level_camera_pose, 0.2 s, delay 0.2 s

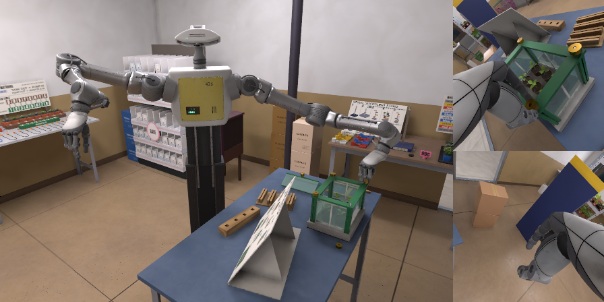R -546 411 1048, 0 100 0, -12 0 -99, 21, tips 14 24 134, 17 77 136, 7 47 80, -11 43 71. L 635 666 1269, 1 100 -1, 86 0 51, 9, tips 16 -33 134, 16 -67 136, 7 -49 67, -11 -47 60. Base. Camera 851, -1 37 93, 100 2 0
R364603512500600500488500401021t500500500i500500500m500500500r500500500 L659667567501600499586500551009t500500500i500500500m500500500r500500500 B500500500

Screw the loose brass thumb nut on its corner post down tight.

L659666568500600500588500548000t502480494i504521492
